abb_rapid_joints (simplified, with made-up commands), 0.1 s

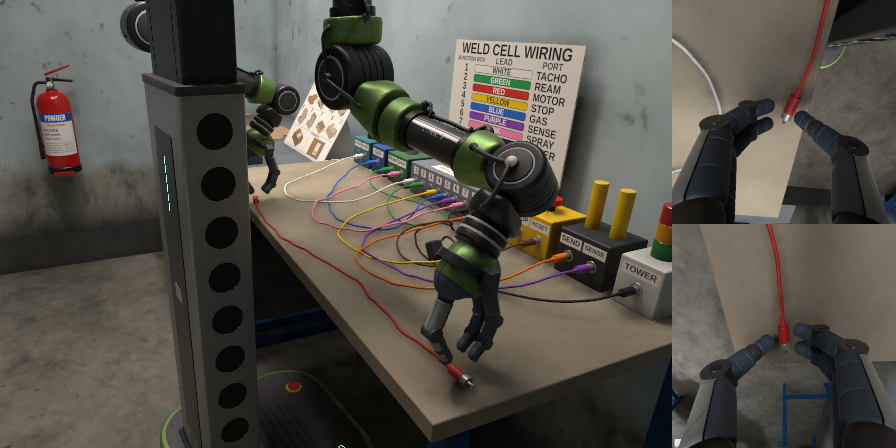R joints 84 -3 84 -39 -88 -77, 44 -566 42, 0 0 -100, 100 -5 0, 21, tips 0 -19 146, 12 19 147, -12 19 147. L joints -2 -40 109 -1 -108 -2, 99 221 40, 0 0 -100, -100 7 0, 22, tips 0 20 145, 12 -19 147, -12 -19 147. Torso joints 813. Base. Camera -392 -954 436, 49 79 -37, 85 -52 2
T_ROB_R: MoveAbsJ [84.3,-3.0,83.7,-39.5,-88.2,-77.1], v10, fine, tool0;
T_ROB_R: g_MoveTo 21.0;
T_ROB_R: Set_thumb [0.0,-19.4,145.6];
T_ROB_R: Set_index [11.5,18.7,146.6];
T_ROB_R: Set_middle [-11.5,18.5,146.6];
T_ROB_L: MoveAbsJ [-1.7,-40.4,108.6,-1.2,-108.0,-2.2], v10, fine, tool0;
T_ROB_L: g_MoveTo 21.8;
T_ROB_L: Set_thumb [0.0,20.1,145.4];
T_ROB_L: Set_index [11.5,-18.8,146.8];
T_ROB_L: Set_middle [-11.5,-19.0,146.9];
Set_torso [813.2];
Set_base [0.0,0.0,0.0];

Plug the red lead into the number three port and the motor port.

T_ROB_R: MoveAbsJ [84.3,-2.5,81.8,-39.5,-87.2,-76.2], v80, fine, tool0;
T_ROB_R: Set_index [11.5,18.3,146.9];
T_ROB_R: Set_middle [-11.5,18.6,146.6];
T_ROB_L: MoveAbsJ [-6.0,-40.5,108.1,-1.1,-107.4,-1.9], v200, fine, tool0;
T_ROB_L: g_MoveTo 21.9;
T_ROB_L: Set_index [11.5,-18.9,146.8];
T_ROB_L: Set_middle [-11.5,-19.1,146.9];
Set_base [0.0,-0.1,0.0];
